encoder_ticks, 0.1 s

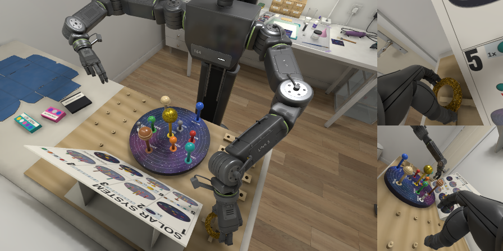R joints 76 89 -78 103 138 -55 -66, 454 -338 1010, 15 29 -95, 44 84 33, 59, tips 13 3 104, 20 75 105, 5 75 105, -8 34 56, -18 33 50. L joints 86 30 -98 56 57 -65 75, 707 290 903, 0 0 -100, -79 -61 0, 62, tips 14 -1 105, 18 -77 106, 4 -76 105, -9 -34 56, -18 -33 49. Torso joints 699. Base. Camera 847 221 1488, -57 -23 -79, -45 89 6
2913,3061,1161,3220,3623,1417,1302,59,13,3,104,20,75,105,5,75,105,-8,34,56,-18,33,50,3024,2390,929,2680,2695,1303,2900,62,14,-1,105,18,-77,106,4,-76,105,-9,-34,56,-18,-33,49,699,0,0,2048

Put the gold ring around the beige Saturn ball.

2913,3061,1161,3220,3622,1417,1302,59,13,3,104,20,75,105,5,75,105,-8,34,55,-18,33,50,3084,2421,956,2749,2713,1232,2871,47,15,-15,105,17,-70,106,5,-69,105,-9,-34,55,-18,-33,49,699,0,0,2048
